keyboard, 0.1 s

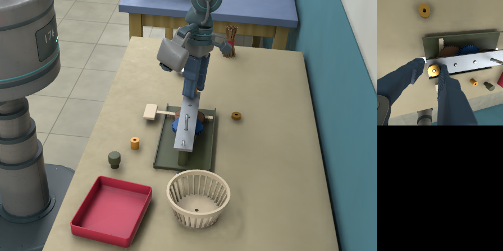R 39 690 1059, -9 98 -17, -44 -20 -88, 35. Camera 771, 3 60 80, 100 -5 0

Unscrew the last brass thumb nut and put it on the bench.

> a3 w3 e12
